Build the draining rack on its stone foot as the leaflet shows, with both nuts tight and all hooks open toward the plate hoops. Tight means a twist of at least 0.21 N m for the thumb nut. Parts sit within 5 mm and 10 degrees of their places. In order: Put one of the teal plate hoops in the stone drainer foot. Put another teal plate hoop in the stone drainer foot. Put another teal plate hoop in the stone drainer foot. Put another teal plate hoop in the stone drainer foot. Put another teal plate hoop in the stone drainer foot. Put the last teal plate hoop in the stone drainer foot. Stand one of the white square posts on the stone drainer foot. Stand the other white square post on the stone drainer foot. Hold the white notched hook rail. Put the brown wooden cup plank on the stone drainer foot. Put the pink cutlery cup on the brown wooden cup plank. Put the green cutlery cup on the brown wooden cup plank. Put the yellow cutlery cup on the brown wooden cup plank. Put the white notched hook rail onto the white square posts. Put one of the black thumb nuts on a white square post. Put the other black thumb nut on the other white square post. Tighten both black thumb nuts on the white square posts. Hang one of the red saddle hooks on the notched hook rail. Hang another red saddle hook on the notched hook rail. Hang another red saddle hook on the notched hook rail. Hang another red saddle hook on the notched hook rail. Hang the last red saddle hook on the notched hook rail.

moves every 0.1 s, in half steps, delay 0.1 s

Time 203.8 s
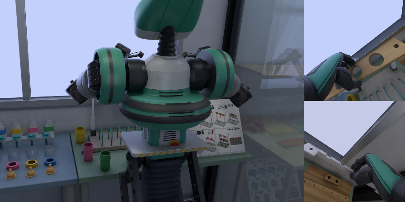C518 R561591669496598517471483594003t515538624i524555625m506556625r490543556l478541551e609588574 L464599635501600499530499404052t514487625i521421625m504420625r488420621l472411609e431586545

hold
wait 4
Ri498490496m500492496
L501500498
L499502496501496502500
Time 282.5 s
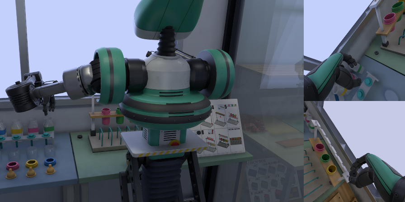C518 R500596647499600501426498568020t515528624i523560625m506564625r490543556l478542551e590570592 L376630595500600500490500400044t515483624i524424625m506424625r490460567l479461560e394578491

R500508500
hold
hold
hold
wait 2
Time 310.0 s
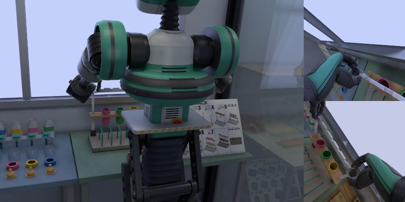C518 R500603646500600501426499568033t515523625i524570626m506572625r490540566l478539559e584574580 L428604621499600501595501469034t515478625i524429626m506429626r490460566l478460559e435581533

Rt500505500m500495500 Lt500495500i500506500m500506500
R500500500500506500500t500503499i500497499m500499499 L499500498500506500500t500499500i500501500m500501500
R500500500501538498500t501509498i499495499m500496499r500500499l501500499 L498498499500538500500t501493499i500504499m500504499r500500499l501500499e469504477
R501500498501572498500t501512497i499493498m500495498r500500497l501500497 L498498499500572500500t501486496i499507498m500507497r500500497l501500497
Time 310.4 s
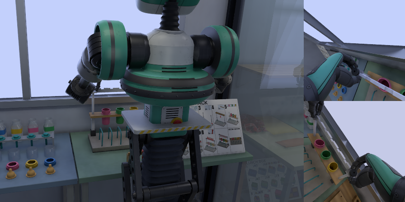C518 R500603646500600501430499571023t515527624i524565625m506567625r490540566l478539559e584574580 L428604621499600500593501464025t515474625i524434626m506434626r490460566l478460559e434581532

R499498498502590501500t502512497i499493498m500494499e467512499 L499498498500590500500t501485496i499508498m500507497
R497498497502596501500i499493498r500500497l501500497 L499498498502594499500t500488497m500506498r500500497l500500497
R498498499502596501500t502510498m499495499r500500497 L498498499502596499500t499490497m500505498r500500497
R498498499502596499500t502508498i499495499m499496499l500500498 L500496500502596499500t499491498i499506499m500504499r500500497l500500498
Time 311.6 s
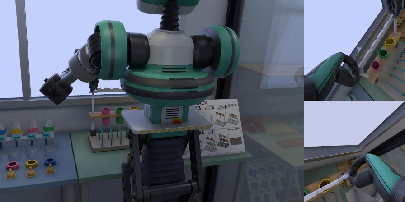C518 R500603646500600501549499587023t514527624i524565626m506567626r491540560l479540554e557576580 L428604621499600500491500400023t516473624i524435626m506435625r491460559l479459554e415578516

R502500501498408499500t500498500i500502500m500503500 L502498499500408500500t500502500i500497500m500497500
R502500499498404499500t500495500i500507500m500506500r500500501l500500501 L502498499498404499500t500505500i500494500m500494500r500500501l500501501
R502498501499406502500m500504500r500500502l500500502 L502500501498404499500r500500502l500500502
R502500501499406502500e568486500 L499502502498404501500l500500502e551500551
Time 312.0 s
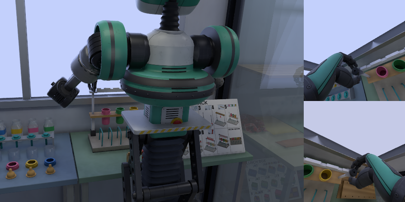C518 R500603646501600501477499597034t514523624i524571626m506572626r491540561l478539555e577577580 L428604621501600500561500421034t515477624i524429626m506429625r491460560l479460555e423582522

R500500500499404502500r500500502l500500502 L500502500498406501500r500500502l500500502
R500498500499410502500t501499500r500500502 L500500500497412503500r499500502
R499496502499442502500r500500502l501500502 L502500499497442503500l500500502
Rt501504500i500496500m500497500r499501503l501500503 L502498501499476502500t500497500i500503500m500502500r500500504l500501503
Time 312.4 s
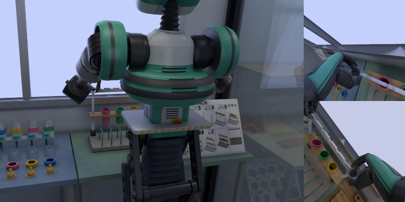C518 R500603646501600502429500570036t515522624i524573626m506572626r491540563l478539557e584574580 L428604621500600500594500465036t515479624i524428626m506428625r490460562l478460557e432581531

Rt500505500i500494500m500494500 L501498498500496500500t500495500i500506500m500505500
Rt500505500i500494500 L499498498500502500500
R501500498t500502500i500498500m500498500r500500501 Lt500496500i500505500m500505500
R502500499500506500500t500507499i499496499m500497499r500500499l500500499 L500500500500506500500t500499500i500501500m500501500
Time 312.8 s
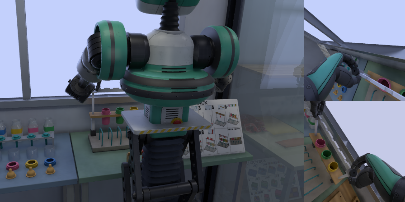C518 R500603646501600501426500567025t515526624i524567626m506567626r490540566l479539560e584573581 L428604621500600500595500468026t515474624i524433626m506433625r490460566l478461559e434580533

R502500501500538500500t501514496i499492498m500493497r500500497l500500497 L499500502500538500500t500494499i499504499m500503499r500500499
R500500500500574500500t501516496i499492498m500492497l501500497 L498498499500572500500t501485496i499508498m500507498r500500497l501500497
R497498497502592501500t502513496r500500497 L497498497502590501500t501480494i499511497m500509497
R497498497502596501500t502512497r500500497l501501497 L497498497502596501500t501483495i499509497m500507497r500500497e438496446
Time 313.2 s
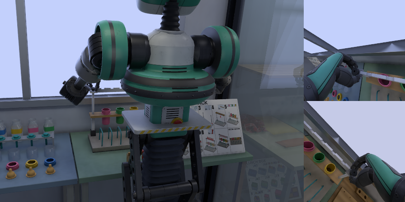C518 R501603646500600501454500589021t515530624i524564625m506566625r490540563l479539557e583575580 L428604622499600499578500438021t516471624i524435625m506436625r491460564l479461558e429582528

R498498499502594501500t502510497i499495499 L498496499502596501500t500485496i499509498r500500497l501500498
R499498502502594499500t502509498m500494498r500500497l500500498 L500496500502596499500t499488497i499508498m500506498l501499498
R500498500501596498500t502508498i499496499m500495499r500501497l500500498 L502496501502596499500t499489497i499507498m500504499r500500497l500500498
R501498498501590498500t501507498i499497499l500500498e414486506 L502496501502588499500t499491498i499505499m500503499l500500498
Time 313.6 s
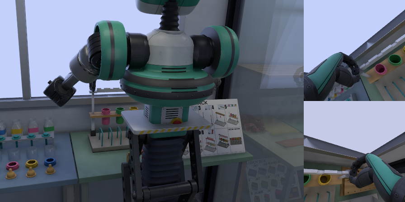C518 R500603646500600501530499595021t515529624i524564625m507566625r490540559l479540554e565577580 L428604621499600499511500401020t516471624i524436625m506436625r491460560l479460555e416579517

R499498498501558498500t501506499m499496499r500501498l500501498 L500496500502558499500t499494498i499504499m500503499r499500497l500500498
R498498499501524498500t501504499i500498499m500497499 L500496500501524498500t499496499i499503499m500502499r500499498
Rt500502500i500499500m500499500r500500501l500500501 Lt500498500i500501500m500501500r500500501l500500501
R504498499500492500500t501500500i500501500m500501500 L502498499501492498500t500499500i501500500m500499500
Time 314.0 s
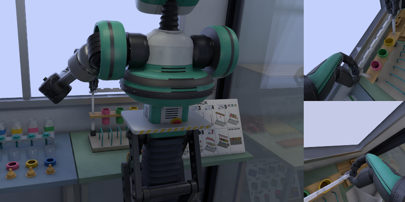C518 R500603646500600501554499584022t515528624i524564625m506566626r490541558l478541552e557575580 L428604621499600500486499401022t516472624i524435626m506435625r491460558l479460553e414577517

R502498499500460500500t500499500i500501500m500502500 L501498498500460500500t500501500i500499500m500499500
R501500498500426500500t500499500i500502500m500502500 L501498498500426500500i500498500m500498500
R502500501500408500500t500498500i500502500m500503500 L502498501500408500500t500502500i500497500m500498500
R504500501498404499500t500495500i500506500m500505500r500499501l500499501e585496498 L504500501500404500500t500505500i500494500m500495500r500500501l500500501
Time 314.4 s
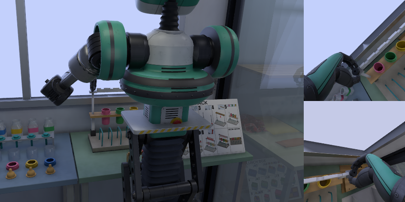C518 R500603646501600501520499598026t515527624i524566625m506569626r490541559l478540553e565577580 L428604621500600500522500402025t516474624i525433626m506433625r491460560l479460554e416579517

R502500501498406499500m500503500r500500503l501499502 L504500501499406502500m500495500r500500502l500500502
R500500500499406502500i500504500r500500504l501498503 L502502501498406501500i499497500
R500500500499404502500t500498500r500500504 L500502500498404501500r500500502l500500502
R500498500499410502500r500500504l500500502 L502502499498410501500t499501500r500500502
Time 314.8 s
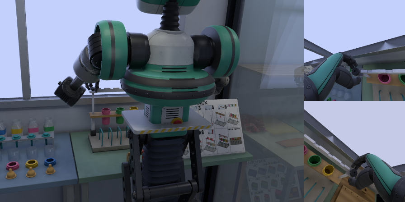C518 R500603646502600501445500584035t515522624i524572625m506572626r490540563l479538556e583575580 L428604621500600501584500446035t516478624i524428626m506428625r491460562l478460556e429581528

R499496502499442502500r500500502 L502500499498444501500l500500502
Rt500503500i500497500m500496500r500500502l500501503 L502500501498478501500t499497500i500504500m500503500r499499503l501501503
Rt500505500i500495500m500494500 Lt500495500i500506500m500501500
Rt500505500m500494500 L499500498t500495500i500506500
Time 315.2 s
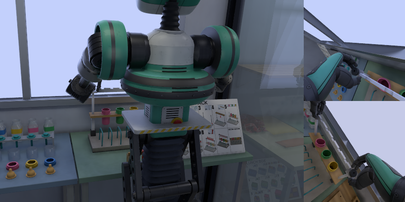C518 R500603647501600501426500567030t515524624i524569625m506569626r490540566l479539559e584573581 L428604622500600500595500469031t515476624i524431626m506430625r490460565l479461560e434580533

Rt500504500i500495500 L501498498500502500500t500495500m500499500r500500501
R501500498500506500500t500503499i500498500m500498499 L500498500500508500500t500497499i500503499m500503499
R502500499500538500500t501511498i499496499m500494498r500500498l500500498 L500498500502538501500t501489497i499507498m500508498r500500498l500499498e467504475
R501500498500574500500r500500497l501500497 L498498499502572501500t501485496i499509498m500509498r500500497l501500497
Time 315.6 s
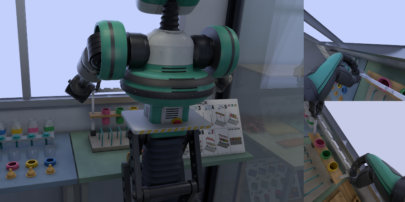C518 R501603646501600501434500575023t515528624i524565625m506566625r490540566l479539559e584574580 L428604622499600500591501458023t515472624i524435625m506433624r490460566l479461559e432581531

R499498498502592501500t501507498m500495498 L499498498502590501500t501489497i499507498m500505499r500500497l501500497
R496498499502594501500r500500497l501501497 L499496498502596501500t501488497i499508498r500500497l501500497
R498498499502594501500r500500497 L498496499501596498500r500500497
R500498500502596499500t501507498l500500498e423500508 L500496500501596498500t501486496i499510497m500506498r500500497l500500498
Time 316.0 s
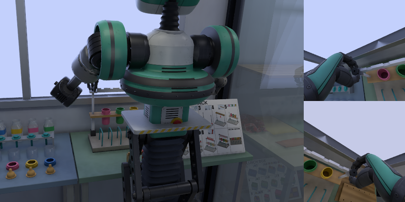C518 R500603646500600501486499599022t515528624i523565625m507565625r490540562l479540556e578577580 L428604621499600499552500415021t516471624i524435626m506434624r490460562l479461556e423581522

R500498500501596498500t501509498i500496499m499494498r500500497l500500498 L502496501502596499500r500500497l500500498
R500496500501590498500t501511497m499493497l500500498 L500496500502588499500t500488497i499509498m500505499l500500498
R499496498501558498500t501512497r500501497l500501498 L500496500502558499500t500489497i498508498m499504499r500499498l500499498
R499496498501524498500t501509498m500494498 L500496500502524499500t499492498i499506498m500502499
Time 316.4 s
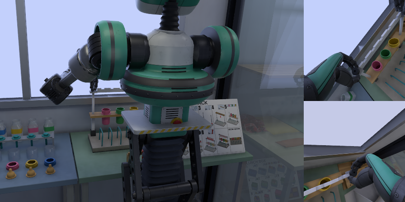C518 R500603646500600501549499587021t515529624i524565625m506565625r491540559l479540553e561576580 L428604621499600499491499400021t516471624i524434626m507436624r490460559l479461553e415578517

Rt500503500i500499500m500498500r500500501l500500501 Lt499497499i500503499m500500499r500500501l500500501
R502498499500492500500t500499500i500501500m500501500 L504498499501494498500t499500500i501501500m501499500
R502498501500460500500t500499500i500502500m500501500 L502498499501460498500t499501500i501499500m500499500
R502498501500426500500t500498500i500502500m500502500 L501498498498426499500t499501500i500498500m500498500
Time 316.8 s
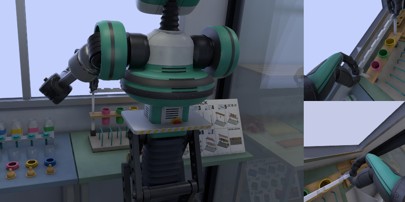C518 R500603646500600501543499590024t515527624i524566625m506567625r491540559l479540554e561576580 L428604621500600500498500400024t516473624i525434626m507434624r490460559l478460554e415578516

R502498501500408500500t500497500i500502500m500503500e587504499 L501498498498408499500t500502500i500497500m500497500
R502500499500406500500t500496500i500504500m500504500 L502500501499404502500t500504500i500494500m500495500r500500501l500500501
R502500501498406499500m500504500r500500501l500499501 L504500501499404502500t500504500r500500503l500500502
R500502500498404501500t500498500i500503500r500500502l500499502 L502500501498406501500t500503500i499497499r500500504e551502551
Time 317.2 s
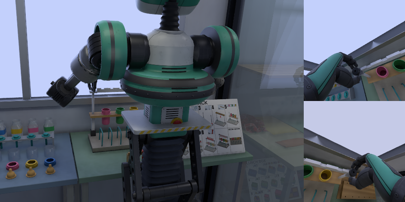C518 R500603646502600501477499597032t515524624i524570625m506571625r491540560l479540554e577576580 L428604621500600500561500421033t515476624i525428626m507429624r490460561l478460555e423581522

R500500500499404502500t500498500i500502500r500498503l500499504 L500502500498406501500t500502500m500499501l500500502
R500498500499412502500r500499503 L500502500498410501500r500499503
R499496502499444502500l500500503 L502500499499442502500r500500502l500500502
Rr499500502 Lr500500502
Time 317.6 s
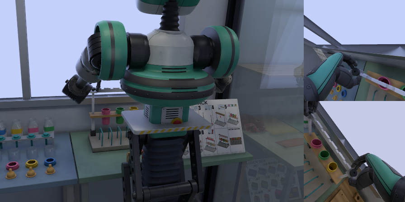C518 R500603646501600502427500569035t514522624i524572625m506572626r491539563l478539558e584573581 L428604622500600501594500467035t515478624i524428625m507428625r490460565l478460557e433580532

R501498498499496502500 Ll501500502
Rr500500502
Rr500501501l501500501
Rt501502500i500498500m500497499r500501501 Lt500498500i500502500m500503500
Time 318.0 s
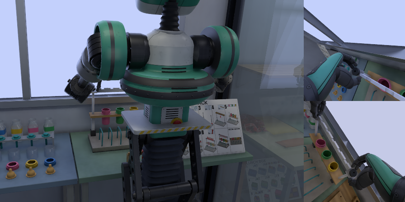C518 R500603646500600501426499567035t514522624i524572625m506572626r490539565l478539559e585573581 L428604621500600501595501468035t515478624i524428625m507428625r490460566l479461559e433580532

Rt501504500i500496500m500495499r500501501 Lt500495500i500504500m500505500
R500502500500502500500i500496500m500495500 Lm500505500
Rt500503500i500496500m500496500 Lt500496500i500504500m499500500
R498500499500506500500t500503500i500496500 L500500500500506500500t500499500i500504500
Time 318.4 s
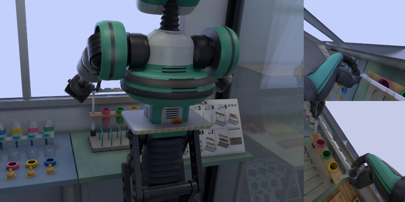C518 R500603646500600501427499568026t515526624i524568625m506567625r490540566l479539560e585573581 L428604621499600501595501468027t515474624i524432625m506432626r490460566l479461559e433580532

R500498500500536500500m500498500 L500500500500538500500t500501500i500501500m500501499
R501500498500572500500t500504499m500498499 L498498499500572500500t500490497i500503499m500507498r500500499l500500499
R499498498502590501500t501514496i499495498m500493497r500500497l500500498 L497498497500590500500t501479494i499508498m500512496r500500497l500500497e436502444
R496498499502596499500t503523492i498490496m500488495l500500497 L499498498502594499500t502473491i498511497m500515495
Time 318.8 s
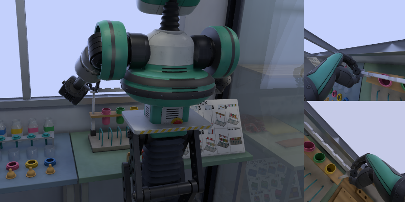C518 R501603646500600501461499592022t515528624i524564625m506566625r490540565l479539559e581576580 L428604621499600499572500431019t515470623i524433625m506437624r490460565l479460558e425581525

R498496499502596499500t503520494i499492497m500489496r500500497l501500497e434504507 L498498499502596499500t502479493i498513496m500509497r500500497l501500498
R500496500502596501500m499488496r500500497l501500497 L500496500502596499500t502481494i498514496r500500497l501499498
R501496502502596501500t502517495r500500497 L502496501502594499500t501484495i499511497m500506498l500499498
R500496500501588498500t502515495i499494499m499489496r500500497l500500498 L502496501502588499500t501487496i499509498m500504499r500500497l500500498
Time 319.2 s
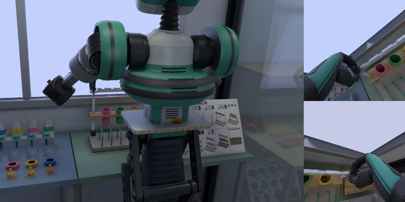C518 R500603646499600501530499595019t515530623i524563624m506566625r490540561l479539556e566577580 L428604621499600499512500401018t516469624i523433625m506439624r491460561l479460555e415578517

R499496498501558498500t502513496i499496499m500491497r500500497l500500498 L500496500502558499500t500490497i500507498m500502499l500500498
R499496498501524498500t501509498i499497500m500494498 Lt500494498i500505499m500501499
Rt501503499i500499499m500498499r500500501l501500500 Lt500498500i500502500m500501500r500500501l500499500
R502496499500492500500t500499500i500500499m500500499l500500502 L504498499500492500500t501500500i499499500m500501500l500500501
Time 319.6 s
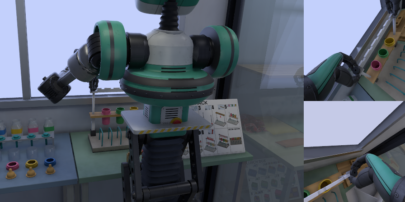C518 R500603646500600501553499584021t515529624i524563625m506566625r491540559l479539554e558576580 L428604621499600500486500401020t515470624i524433625m506438624r491460559l479460553e413576516

R502498499500460500500i500501500m500501500 L502498499500460500500t501500500i499499500m500499500
R500498500500426500500t500499500i500502500m500501500l500500501e574506501 L501498498498426499500t500501500i500498500m500498500
R500498500500410500500t500498500i500502500m500502500 L502500499498410499500t500501500i500497500m500497500
R502500499498406499500t500495500i500504500m500504500r500500501 L502500501500406500500t501506500i500495500m500494500r500500501l500500501
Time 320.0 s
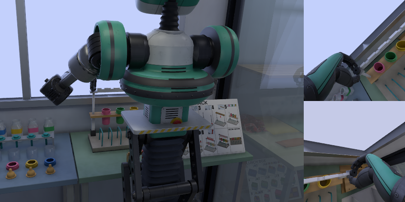C518 R500603646501600501520498598024t515528624i524565624m506568625r491540561l479539555e565576580 L428604621500600500522500402024t515472624i523431625m506436624r491460560l479460554e415578516

R504500501498406499500i500505501r500500502l500500502 L502500501499404502500t500506500m500494500r500500503l500501502
R502500501498406501500t500496501i500504501r499501504l500500503 L500500500498402501500i500499500m500495501r499499503l501502503
R500500500498404501500i500503501 L500502500498404501500m500497501r499499503
R499500502499410502500i500502500r500500502l500500502 L500500500498410501500t500501500r500500502l500500502
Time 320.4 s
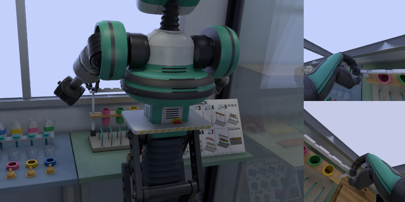C518 R500603646502600501445500583034t515522624i524571625m506572625r490540564l479539558e583574580 L428604621500600500584500446035t515478624i523427625m506429625r490460564l479461557e428581528

R501498502501444504500r500500502 L500500500498442501500m500499500r500500502l500500502
R502498501499480502500t500504500i500496500m500497500 L501500498499476502500t500497500i500503500m500503500r500500502l500500502
Rt500506500m500495500 L499500498499496502500t500496500i500505500m500505500
Ri500495500m500495500 Lt500496500i500505500
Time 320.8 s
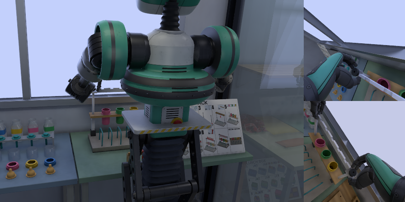C518 R500603646501600501426500567029t515525625i524569626m506569626r490540566l478539559e585573581 L428604621500600500595500469030t515476624i523430625m506431625r490460566l479461559e434580533

Rt501503499i500498499m500498499 Lt500496500i500505500m500504500
R500500500499506502500t501511497i499494499m500495498r500500498l501500499 L500500500500506500500t500497500
R502500501499538502500t500502500i500499500m500499500r500499500l501500500 L500500500500538500500t500495499i500503499m500503499r500500499e467504475
R500500500500574500500t501508498i499496499m500495499r500500499l500500499 L500498500500574500500t501488497i499506498m500506498r500500497l500499498
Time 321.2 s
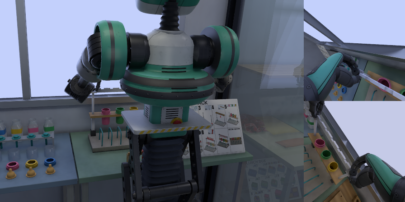C518 R501603646500600501434499575022t514529624i524566625m506566625r490540565l479539559e584574580 L428604622499600500591500458023t516473624i524434625m506435625r490460566l479461559e431580531

R497500497502592499500t502515496i499492498m500492497r500500497l500500498e465512501 L497498497502590501500t501483495i499508497m500507497l501500497
R497498497502594499500t503517495i499492498m500491497 L497498497502594499500t500485496r500500497l501499497
R498498499502594499500t503515496r500500497l501501497 L498496499502596499500t500486496i499508498r500500497l501499497
R500498500500596500500t503513496i499493498m500493497r500500497 L502496501502596499500t500487496m500506498r500500497
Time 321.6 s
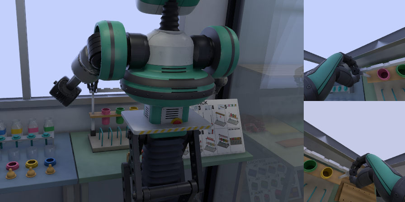C518 R500603646500600501495499600020t514530624i524565625m506565625r490540562l479539556e574576580 L428605621499600499545500411020t516471624i524435625m506436624r490460562l479460556e419580520

R500498500500596500500t502511497i499495499m500494498l501501498 L502496501502596499500t500488497i499507499r500500497l500500498
R500498500502590499500t502509498i499496499m500495499r500500497l500500498 L500496500502590499500t499489497r500500497l500500498
R499498498503558497500t502508498m500496499l500500498 L500496500502558499500t499490498i499506499m500505499l500500498
R501498498501524498500t501506499i499497499m500497499 Lt499493498i500505499m500503499
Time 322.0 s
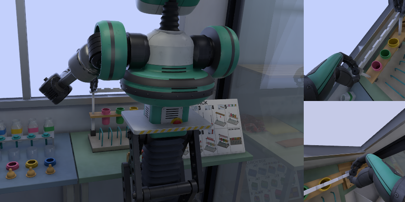C518 R500603646500600502551499586021t515530624i524565625m506566625r490540559l479540553e559576580 L428604621499600500488500401021t516471624i523434626m507436625r490460559l479460553e414577516

Rt501502500i500499500m500499500r500500501l500500501 Lt500497499i500502499m500501499r500500501l500500501
R502498499500492500500t500499500i500501500m500500499 L502498499500494500500t500500499i500500499m500499500
R500500500501460498500m500501500e541502503 L502498501500462500500t499501500i500499500m500498500
R500500500498426499500t500499500i500502500m500502500 L500498500500426500500t499501500i500498500m500498500
